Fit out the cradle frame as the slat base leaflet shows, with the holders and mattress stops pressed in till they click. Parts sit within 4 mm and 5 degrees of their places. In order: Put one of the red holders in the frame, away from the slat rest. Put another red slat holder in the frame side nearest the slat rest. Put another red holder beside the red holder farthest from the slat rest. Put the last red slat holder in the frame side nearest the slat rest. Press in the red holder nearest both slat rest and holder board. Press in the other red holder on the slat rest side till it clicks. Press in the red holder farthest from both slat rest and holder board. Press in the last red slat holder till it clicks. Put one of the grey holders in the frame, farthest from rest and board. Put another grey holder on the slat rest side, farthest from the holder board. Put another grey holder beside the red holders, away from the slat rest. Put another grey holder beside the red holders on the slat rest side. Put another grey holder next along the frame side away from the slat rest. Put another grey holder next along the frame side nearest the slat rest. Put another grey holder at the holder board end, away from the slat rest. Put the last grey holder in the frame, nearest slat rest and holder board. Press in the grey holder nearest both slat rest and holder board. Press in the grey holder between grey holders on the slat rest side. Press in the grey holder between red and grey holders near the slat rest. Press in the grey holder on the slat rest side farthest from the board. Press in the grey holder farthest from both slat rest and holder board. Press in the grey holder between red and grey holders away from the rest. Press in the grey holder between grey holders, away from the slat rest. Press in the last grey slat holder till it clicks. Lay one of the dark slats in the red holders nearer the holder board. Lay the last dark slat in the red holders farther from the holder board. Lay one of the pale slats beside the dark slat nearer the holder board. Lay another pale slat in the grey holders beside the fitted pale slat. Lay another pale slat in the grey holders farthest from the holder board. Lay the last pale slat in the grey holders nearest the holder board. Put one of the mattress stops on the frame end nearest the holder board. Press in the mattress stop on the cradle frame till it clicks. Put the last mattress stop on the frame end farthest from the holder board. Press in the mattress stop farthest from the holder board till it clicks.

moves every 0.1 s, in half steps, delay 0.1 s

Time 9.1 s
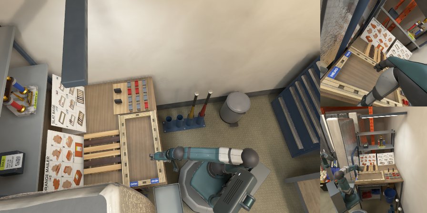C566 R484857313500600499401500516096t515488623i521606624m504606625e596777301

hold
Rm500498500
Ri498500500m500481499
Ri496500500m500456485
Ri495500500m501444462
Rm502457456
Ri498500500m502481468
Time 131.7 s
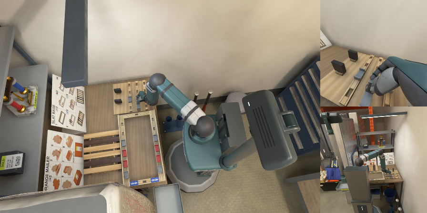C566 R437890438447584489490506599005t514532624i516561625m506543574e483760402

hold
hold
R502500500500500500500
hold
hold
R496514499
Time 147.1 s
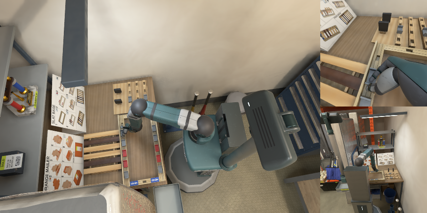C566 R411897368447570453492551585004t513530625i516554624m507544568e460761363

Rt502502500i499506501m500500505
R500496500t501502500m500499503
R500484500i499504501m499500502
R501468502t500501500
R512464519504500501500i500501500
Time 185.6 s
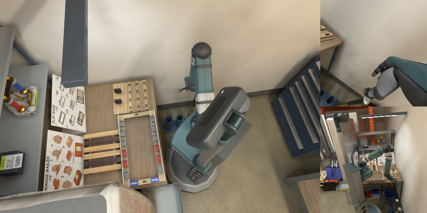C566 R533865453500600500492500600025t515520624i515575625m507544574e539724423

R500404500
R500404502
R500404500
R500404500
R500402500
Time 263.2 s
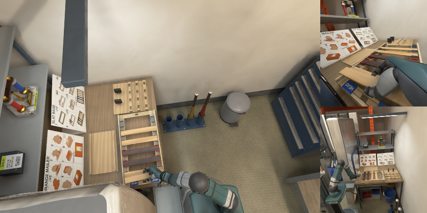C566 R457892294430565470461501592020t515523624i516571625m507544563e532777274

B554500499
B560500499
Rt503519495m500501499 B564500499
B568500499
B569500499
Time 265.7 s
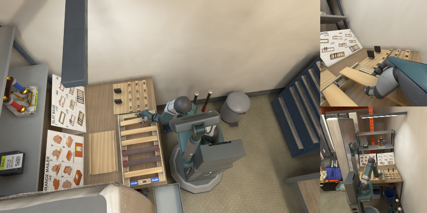C566 R441893395429564470463503593020t516523624i516571625m507545562e516778375

R498504501496502499500
hold
hold
R500508502
R500516502500502502500
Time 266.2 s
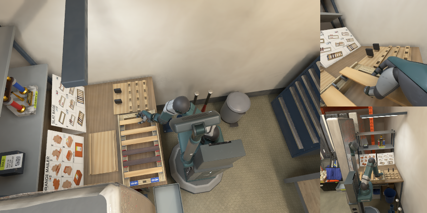C566 R439894396429563469465507594020t516523624i516571625m507545562e515778375

R500520502
R500518500
R500516500
R500516500
R500510500500500500500
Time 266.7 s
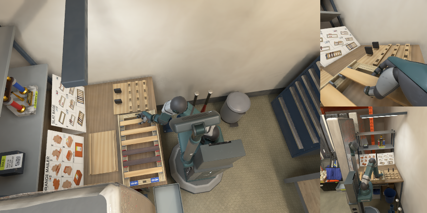C566 R439899396428562469466507594020t516523624i516571625m507545562e512782377

R500504500
hold
hold
Rt500509498i501490498
Rt500501500i499500500
Rt500498500i500502500
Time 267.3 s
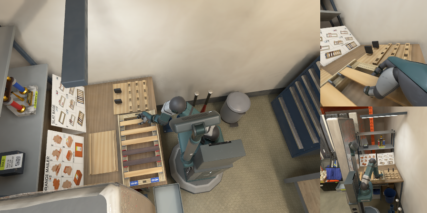C566 R439900396428562469466507594020t517523624i516571625m507545562e511783377

Rt500496500i500504500
Ri500504500
Ri500503500
Rt500498500m500499504
Rt499498500m500498507
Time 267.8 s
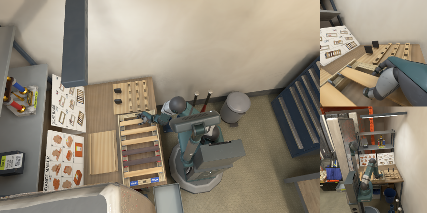C566 R439900396428562469466507594027t516518624i516576625m507545562e510783377

R500486502t499506499i500495499m500499511
R499464504499500498500t501524495i502477495m500500506
R497464512497502493500t500509499i501492499m500500505
R493488521495504486500t502525492i503475492m500500499
R493512523495504486500t498489503i498511503m500500502
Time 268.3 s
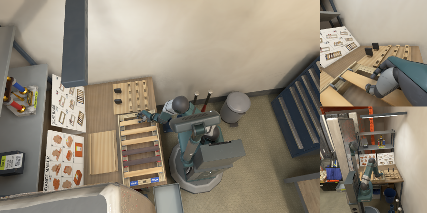C566 R439895397429563469467509594005t517533622i517561623m507543572e515779376

R497524512i498512503
R501520504
R502510500t499491501
Rt496492501
Rt495493500
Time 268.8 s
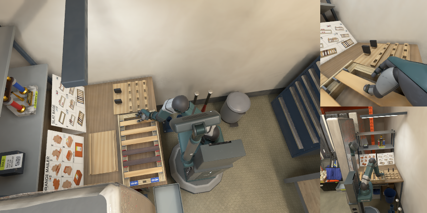C566 R438898400432566468469513594017t519525624i515572626m507543574e514780377

Rt494493501
R502500500t493493500
R502492500t492494500
R502482500502498499500
R502470500
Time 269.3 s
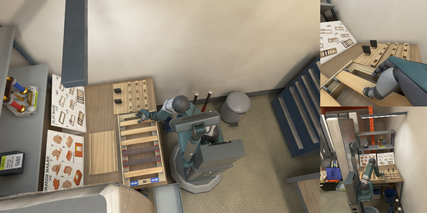C566 R438898400432566468469513594024t515519624i515572626m507543574e515779377

R497466505504498499500t502490500i500512500
R488470516512492494500t503488500i500516500
R480478526519488490500t503490500
R473484535524484487500t502495500
R470490540527480488500t501498500
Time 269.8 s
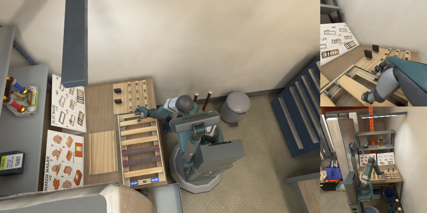C566 R436891403437572470464507593043t514507624i515586626m507543574e520775375

R468494540528480486500
R468494540528480486500
R470494540528480486500
R470494540528480486500
R470494540526480486500
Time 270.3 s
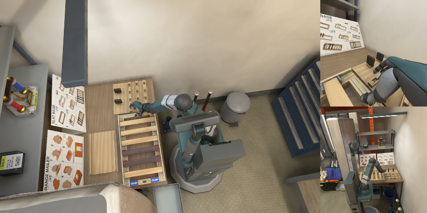C566 R428889414452586480447490584046t515505624i515588626m507543574e518778379

R470496540526480486500
R468494540526480487500
R469496538526478487500
R471494538526478486500
R470496540526478486500
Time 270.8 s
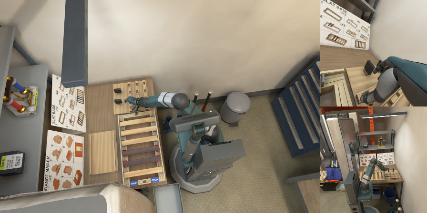C566 R420888425467594494430480568046t515505624i515588626m507543574e514782382

R470494540526478486500
R471496538526478486500
R471496538526478487500
R469496538526478487500
R469496538526478486500
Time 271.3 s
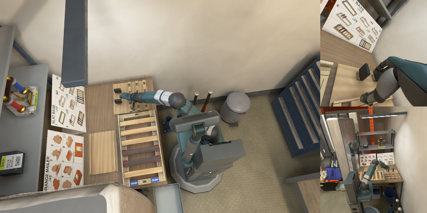C566 R412887436480597512414477546046t515505624i515588626m507543574e510788386

R471496538524478485500
R471496538524478485500
R471498538526478486500
R471498538526478486500
R471498538524478485500
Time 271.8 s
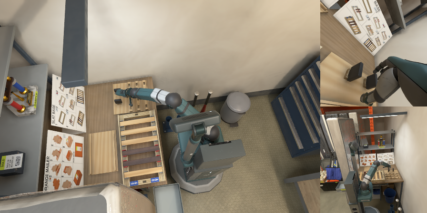C566 R404886447489594531404482522046t515505624i515588626m507543574e505796390

R470496540524478485500
R470496540526478486500
R471498538526478486500
R473506535522480487500
R477516529519482490500
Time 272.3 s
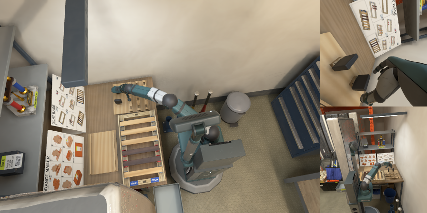C566 R396885458493586550400494498046t515505624i515588626m507543574e499808394

R485518521514488493500
hold
hold
hold
hold
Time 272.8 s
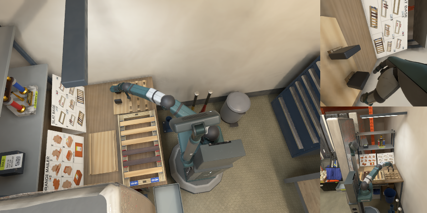C566 R393888463493581558401500488046t515505624i515588626m507543574e497816396

R496512499
R494522499
R496526499
R500522498
R500518498
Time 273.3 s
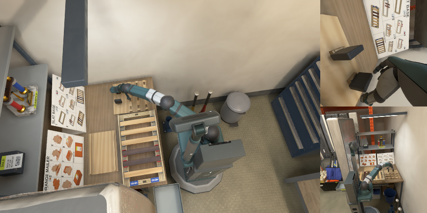C566 R392892463493582558401500488046t515505624i515588626m507543574e496819396

R500516500
R500510500
hold
hold
R500500500t500505500i500496500
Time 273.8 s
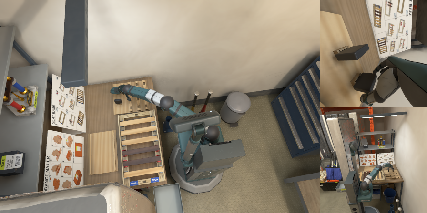C566 R392895463493581558401500488046t515505624i515588626m507543574e496821397

R500500500500500500500
Rt500505500i500496500
Rt500504500i500496500
Rt500504500i500496500
Rt500504500i500495500
Rt500504500i500495500
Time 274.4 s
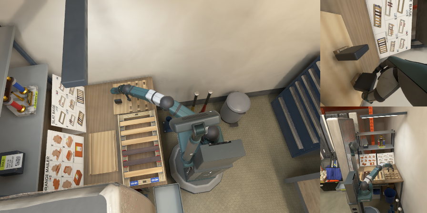C566 R392895463493581558401500488036t515512624i515582626m507543574e495821397

Rt500501500i500498500
Rt501505500i501495500m500500498
Rt501509499i501491499m500500497
Rm500500497
Rt500510499i500490499m500500497
Rt500510499m500500497
Rm500500497
Ri501490499m500500497
hold
R500492500m500500497
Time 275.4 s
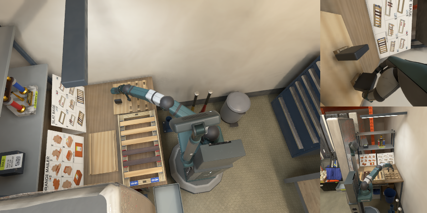C566 R392895463493581558401500488033t515513624i515579625m507544568e495821397

R500484500
R500478500m500500497
R502474500
R505458497
R511442488m500501499
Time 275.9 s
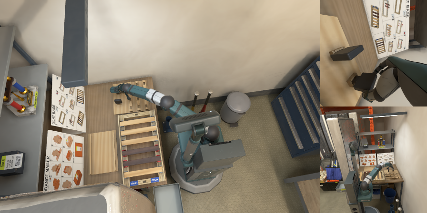C566 R392890463493581558401500488033t515513624i515579625m507544564e496818396

R526434469498500500500
R540432452496500499500
R554442437494500499500
R560458430495500497500
R563476424495498497500
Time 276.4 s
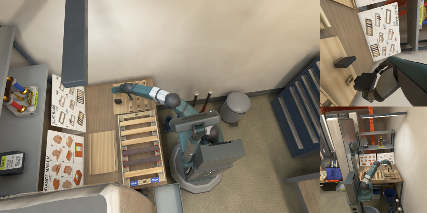C566 R402874451493583555401499488034t515513624i515579625m507545563e504798390

R565492423492498498500
R568498421492500498500
R568500421492500498500
R566506421492498498500
R563516422492498498500
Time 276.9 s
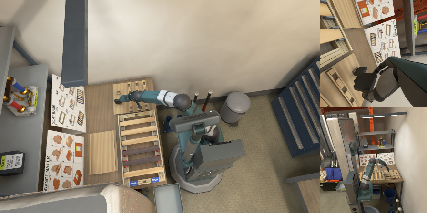C566 R419872430492586551401499486034t515513624i515579625m507545563e517779379

R560532426492500498500
R554546435492500498500
R540554450495500497500
R526550469497500497500
R512530484
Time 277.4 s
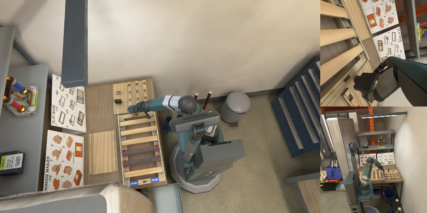C566 R433883414493589546401500485034t515513624i515579625m507545563e523773373

R503510495498500500500
R500500498
hold
R500500500
R499508498501498496500
R499518498501496494500
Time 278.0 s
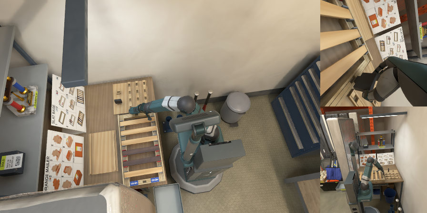C566 R434885412493589545401500485034t515513624i515579625m507545563e522773373

R499520498
R499518498
R501514496
R501512494
R502510492500498500500
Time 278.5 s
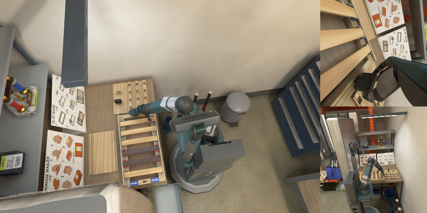C566 R434890412494589545401502483034t515513624i515579625m507545563e519775374

R502508492
R501504494
hold
hold
hold
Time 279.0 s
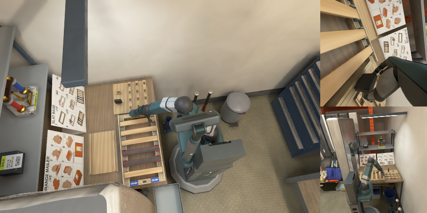C566 R434892410494589545402502483034t515513624i515580625m507545563e518776374

R500500500t500505500i501495500
Rt500501500i500500501
Rt500498500i500502500
Rt500496500i500504500
Rt500494500i500505499m500499503
Rm500500506
Rt500498500m500498507
